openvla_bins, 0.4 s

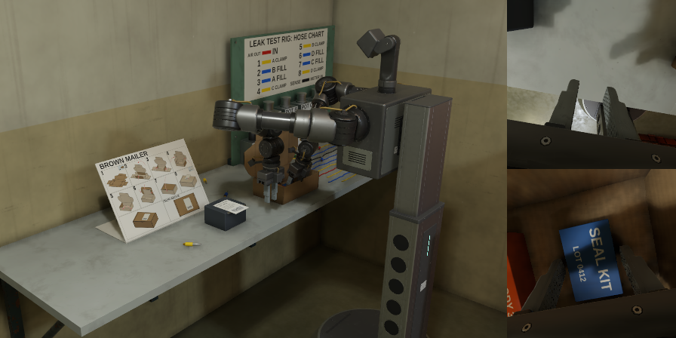R 175 71 2441, -27 79 54, 66 -26 71, 66. L 67 113 2145, 0 94 34, 67 -25 70, 30. Base. Camera 1721, 1 -94 -34

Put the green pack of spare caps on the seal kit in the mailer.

128 101 119 128 128 128 153 128 128 128 128 128 128 71 128 128 128
